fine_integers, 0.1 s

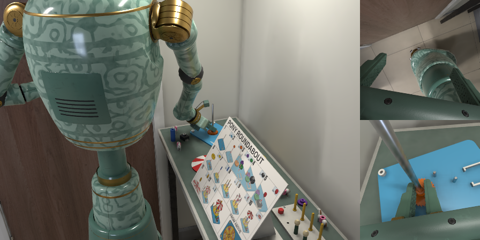R 497 -290 33, 50 -56 -66, -74 -67 0, 15. L 236 198 177, 21 -3 -98, -12 -99 0, 110. Base. Camera -1016 -499 866, 86 21 -46, 22 -98 -4
49737,-28993,3327,23692,-10519,10653,1536,23614,19828,17690,31050,-1793,3321,11000,0,0,0

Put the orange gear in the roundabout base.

49177,-29373,3291,23669,-10548,10580,801,23576,19798,17710,31053,-1794,3328,11000,-11,0,-2
